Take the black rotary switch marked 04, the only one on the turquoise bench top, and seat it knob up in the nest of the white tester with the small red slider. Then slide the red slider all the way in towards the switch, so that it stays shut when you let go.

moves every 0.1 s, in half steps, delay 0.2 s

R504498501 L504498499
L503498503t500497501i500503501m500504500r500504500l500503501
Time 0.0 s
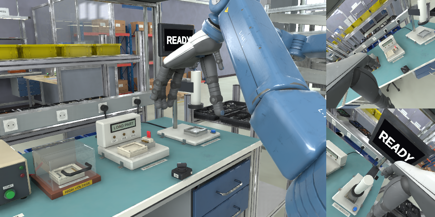C513 R550524576501600500424501565136t521485675i530648677m506649678r482650673l460647646e669505600 L519539426500600500577500436136t521515675i530352677m506351678r482350673l460353646e556544318

L504496505t500493501i500507501m500507500r500507500l500505503
L502496512t500490501i500510501m500510500r500510500l500507504
L500498519t500489500i500510500m500511500r500511500
L499504528501502502500t500490500i500510500m500511500r500511500l501506503
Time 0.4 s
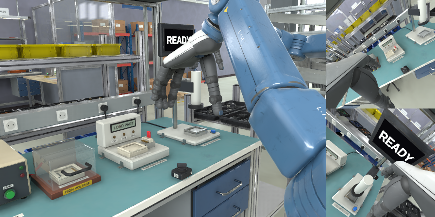C513 R550524576501600500424501565136t521485675i530648677m506649678r482650673l460647646e669505600 L519538427500600500577500436132t522510677i530358678m506356678r482356673l460356648e555544318

L500512536t500490500i500510500m500511500r500511500l501506503
L498524543t500490500i500510500m500511500r500510500l500508503
L498534547503502501500t500489500i500510500m500511500r500510500l500509503
L499544549t500489500i500511500m500511500r500511500l500507503
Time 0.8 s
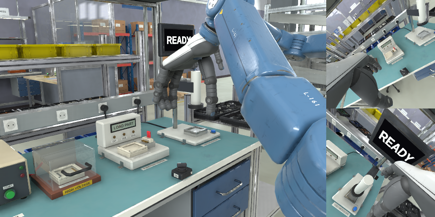C513 R550524576501600500424501565136t521485675i530648677m506649678r482650673l460647646e669505600 L518541434500600500576500435105t522497677i530371678m506370678r482370673l461365652e552538318

L497554550503502501500t500489500i500510500m500510500r500511500l500508502
L497560552t500494500i500502500m500501500r500505500l500509501
L498564554503502503500t500501500i500500499m500501500r500501500l500502500
L500568553t500501500i500502500m500502500r500501500l500501499
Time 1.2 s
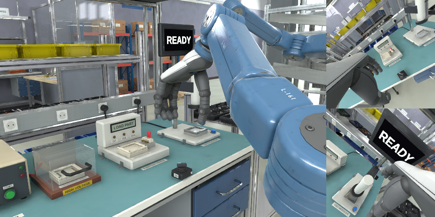C513 R550524576501600500424501565136t521485675i530648677m506649678r482650673l460647646e669505600 L516552444500600499575500434078t522484677i530384678m506384678r482383673l461376655e548535321

L499570551503502501500t500498500i500501500m500501500l500503500
L499570551503502501500t500486499i500506500m500503499
L499570551t500499500i500502500m500501500l500501500
L498568547503502503500t500497500i500503500m500502500l500501500
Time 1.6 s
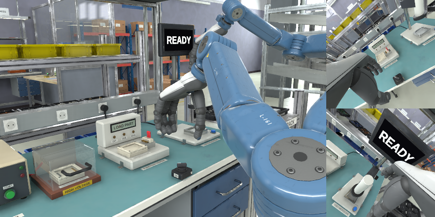C513 R550524576501600500424501565136t521485675i530648677m506649678r482650673l460647646e669505600 L515567455500600500574500433077t522483677i530384678m506384678r482384673l461381655e546545329

L498566543t500505500i500499500
L501562533503502501500
L503556526503502501500
L502548516
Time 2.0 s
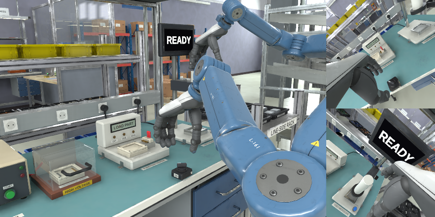C513 R550524576501600500424501565136t521485675i530648677m506649678r482650673l460647646e669505600 L514581465499600501573501432071t522479676i530387678m506386678r482385673l461382655e547556337

L501538508
L503524503501502502500
L504512501
L504504501
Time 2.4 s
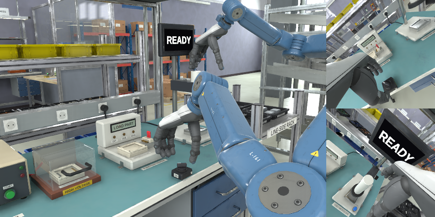C513 R550524576501600500424501565136t521485675i530648677m506649678r482650673l460647646e669505600 L514591468499600501573502431073t521481676i530386678m506386678r482385673l461382655e550562339

L502500499
hold
hold
hold
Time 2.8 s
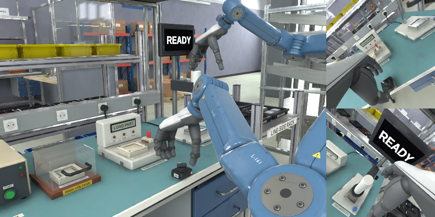C513 R550524576501600500424501565136t521485675i530648677m506649678r482650673l460647646e669505600 L514593468498600501572502431073t521481676i530386678m506386678r482385673l461382655e551562339

hold
L504496501
L506494500
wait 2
L503498501
L503500501
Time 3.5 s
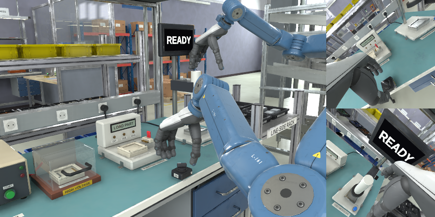C513 R550524576501600500424501565136t521485675i530648677m506649678r482650673l460647646e669505600 L514592468498600501572502431073t521481676i530386678m506386678r482385673l461382655e551562339

L504506499500498500500
L503514497
L503520497501498502500t500498500i500502500m500501500r500502500l500501500
L504526499501498502500t500495500i500505500m500505500r500505500l500505500
L504530499500498500500t500491500i500508500m500508500r500508500l500508500
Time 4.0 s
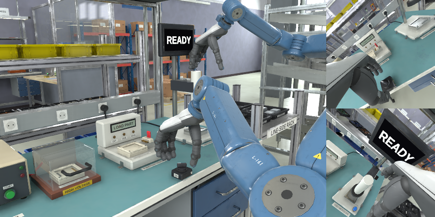C513 R550524576501600500424501565136t521485675i530648677m506649678r482650673l460647646e669505600 L514594468499600501573502432073t521481676i530386678m506386678r482385673l461382655e552563338

L502528499t500489500i500510500m500510500r500510500l500510500
L503524501t500490500i500511500m500511500r500511500l500510500
L504516501t500491500i500505500m500505500r500505500l500505500
L502508499t500498500i500505500m500505500r500505500l500505500
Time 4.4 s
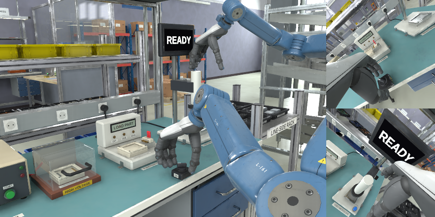C513 R550524576501600500424501565136t521485675i530648677m506649678r482650673l460647646e669505600 L514601467498600501574502432057t522473676i530394678m506394678r482393673l461390655e554565338

L502502499t500499500i500502500m500501500r500505500l500506500
Lt501489498i500508499m500504499
Lt502477495i500512497m500506498r500503500
Lt502475494i500513497m500507498
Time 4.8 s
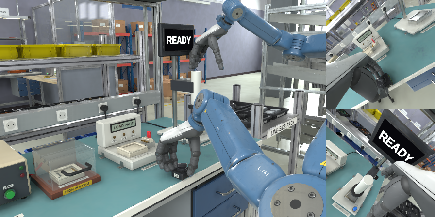C513 R550524576501600500424501565136t521485675i530648677m506649678r482650673l460647646e669505600 L514603467498600501574502432047t522469677i530400678m506400678r482401673l460398655e555566337

Lt502474494i499515497m500509498r500501500
Lt502476494r500503500l501503500
Lt501478495i499514497
L502494499t501480495i500513497m500508498
L502486499t501482496i500512497m500507498
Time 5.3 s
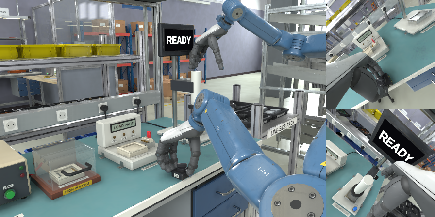C513 R550524576501600500424501565136t521485675i530648677m506649678r482650673l460647646e669505600 L514603467498600501574502432044t522466676i530401678m506400678r482405673l461403655e555566337

L498470505t501483496i500511497
L489456510t501485497i500510498
L470446522500502500500m500506498
L453438534
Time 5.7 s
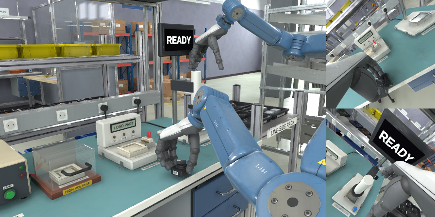C513 R550524576501600500424501565136t521485675i530648677m506649678r482650673l460647646e669505600 L513599468498600502574503432044t522467676i530401678m506400678r483407673l461404655e554565338

L436434546500502500500
L424436555500502500500t501485497
L417444560500502500500
L415454560501502502500
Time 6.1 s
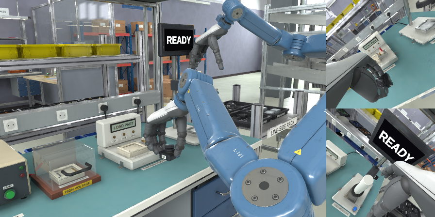C513 R550524576501600500424501565136t521485675i530648677m506649678r482650673l460647646e669505600 L501587476499600501573502431045t522467676i530401678m506400678r483407673l461404655e546564348

L415470560t501486497i499509498
L417484559501502504500
L422496556
L431502550503502503500
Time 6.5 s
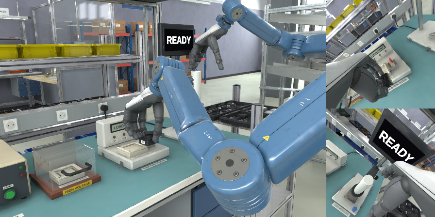C513 R550524576501600500424501565136t521485675i530648677m506649678r482650673l460647646e669504600 L482579489500600500572501430045t522467676i530401678m505400678r483407673l461404655e537561367

L447504540
L463506528
L482504515
L495502504
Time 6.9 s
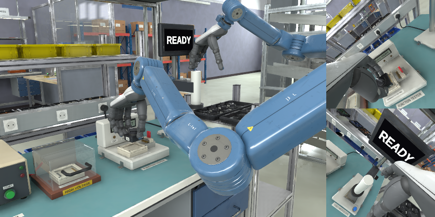C513 R550524576501600500424501565136t521485675i530648677m506649678r482650673l460647646e669504600 L468580499500600501570500429045t522467676i529401678m505400678r483407673l461404655e532559381

hold
hold
L502498499501500502500
L503498501
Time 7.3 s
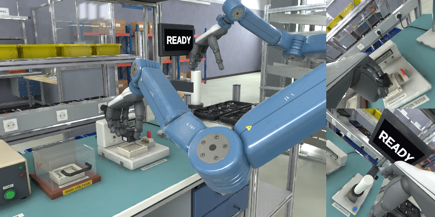C513 R550524576501600500424501565136t521485675i530648677m506649678r482650673l460647646e669504600 L466581500499600501571502429045t522467676i529401678m505400678r483407673l461404655e532560383

hold
hold
L506498498
L506502498
L508508497t500486497m501505499
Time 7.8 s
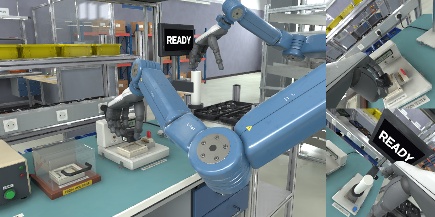C513 R550524576501600500424501565136t521485675i530648677m506649678r482650673l460647646e669504600 L466581500498600502571502429045t522467676i529401678m505400678r483407673l461404655e532560383

L508516497
L506520498
L504520499
L502518499
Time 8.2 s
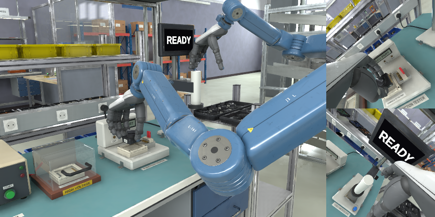C513 R550524576501600500424501565136t521485675i530648677m506649678r482650673l460647646e669504600 L467583500498600502571502429045t522467676i529401678m506400678r483407673l461404655e533561382

L502518499
L504512501
L504506501
hold
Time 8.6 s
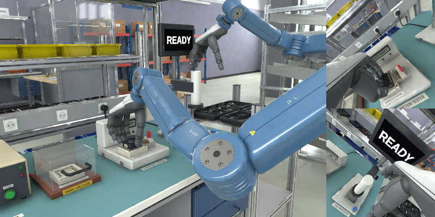C513 R550524576501600500424501565136t521485675i530648677m506649678r482650673l460647646e669504600 L467588500498600502571502429045t521467676i529401678m506400678r483407673l461404655e534563382

hold
L502496499t500490498i500507499m500504499
Lt500496500i500502500m500502500
L502494499t500501500i500499500m500499500
L502492499r500499500l500499500
L504486499i500499500m500499500r500498500l500498500
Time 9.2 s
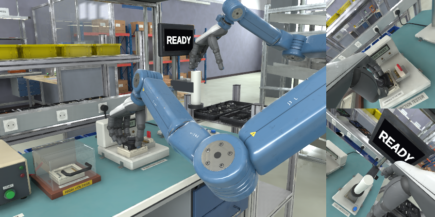C513 R550524576501600500424501565136t521485675i530648677m506649678r482650673l460647646e669505600 L467589500498600502571502429046t521468677i530400678m506400678r483407673l461404655e535563381

L504478501t500501500i500499500m500499500
L504464501t500503500i500497500m500497500r500496500l500496500
L505452502500498500500t500506500i500493500m500494500r500491500l500491500
L511448507501494502500t500505500i500494500r500489500l500489500
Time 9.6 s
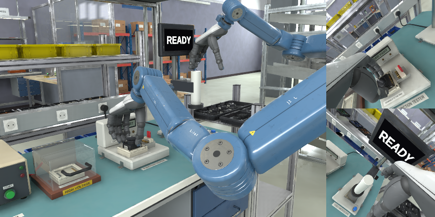C513 R550524576501600500424501565136t521485675i530648677m506649678r482650673l460647646e669505600 L467586500498600502571503429049t521469677i530399678m506398678r482405673l461403655e534562382

L519452517501488504500r500491500l500490500
L528466530504476505500r500495500
L537478544505464507500
L539488554505454509500
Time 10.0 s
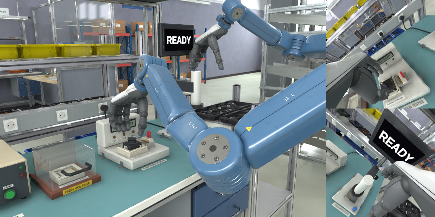C513 R550524576501600500424501565136t521485675i530648677m506649678r482650673l460647646e669504600 L469576502496600503575505434060t521474677i530392678m506393678r482393673l461391655e532560384

L537494561505450513500
L532496561503450514500
L526498554503454514500
L519506540500460513500i500501500
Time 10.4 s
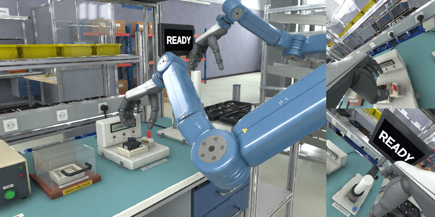C513 R550524576501600500424501565136t521485675i530648677m506649678r482650673l460647646e669504600 L476575514488599505592513464061t521475677i530392678m506393678r482392673l461389655e535565398

L511516524499470509500e513504559
L504528511499482504500e511506530
L501536502499492503500e510510511
L499532496
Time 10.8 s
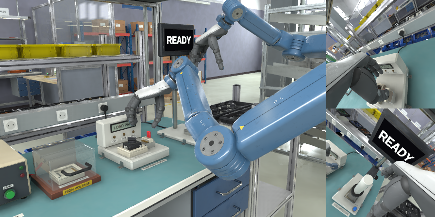C513 R550524577501600500424501565136t521485675i530648677m506649678r482650673l460647646e669504600 L478577521480598503597520490060t521475677i530393678m506393678r482392673l461389655e539568413

L495520493
L490506489
L488500483
L484498480
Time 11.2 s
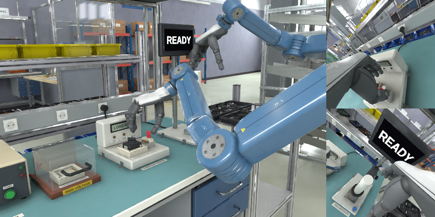C513 R550524576501600500424501565136t521485675i530648677m506649678r482650673l460647646e669505600 L477583520479598501597521492060t521475677i530393678m506393678r482392673l461389655e541570413

L481498477
L479498478t499499500
L479500476t498497500
L481500477t497497500
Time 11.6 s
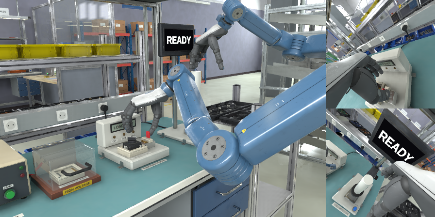C513 R550524576501600500424501565136t521485675i530648677m506649678r482650673l460647646e669505600 L473583517479598501597521492062t523477677i530393678m506393678r482392673l461389655e540570410

L482498479t497496500
L488498485
L493498492t497497499
L499498496t498497499
